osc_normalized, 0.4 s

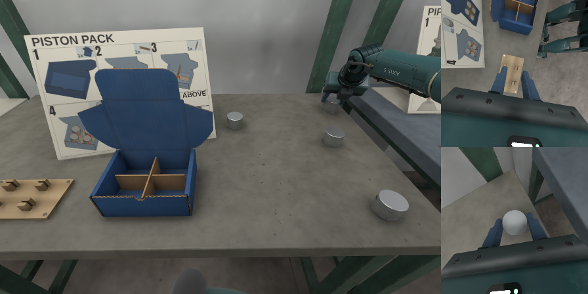R 705 -481 861, 53 -21 -82, -37 -93 0, 49. L 430 363 1032, -6 -42 -90, -99 12 1, 30. Base. Head -7 40. Camera 113 -11 1192, 76 -10 -65, -13 -99 0

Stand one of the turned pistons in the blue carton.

[-0.022, 0.026, 0.230, 0.000, 0.000, 0.000, 0.29, 0.000, 0.000, 0.000, 0.000, 0.000, 0.000, 0.45, 0.000, 0.000, 0.000, 0.000, 0.000]
